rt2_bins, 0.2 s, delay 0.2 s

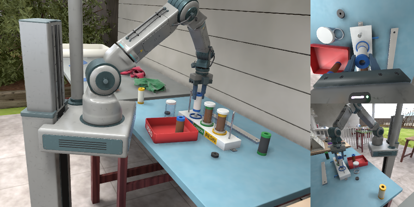R 474 370 149, -1 0 -100, 89 46 -1, 38. Base. Camera 240 -913 557, 1 94 -34, 100 1 7

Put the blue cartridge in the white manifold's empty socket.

0 128 128 121 128 128 128 189 128 128 128
